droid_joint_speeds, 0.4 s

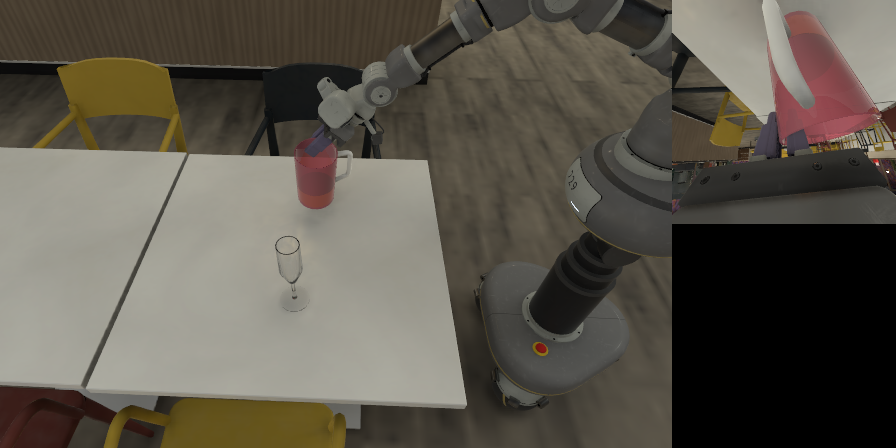R joints 5 62 4 69 -10 9 2, 792 -36 913, 65 -2 -76, -3 100 -5, 14. Torso joints 146. Camera 693 756 1524, 4 -67 -74, -100 -5 0

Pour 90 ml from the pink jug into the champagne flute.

[-0.28, 0.04, -0.24, -0.30, -0.16, 0.24, -0.05, 1.00, 0.000]
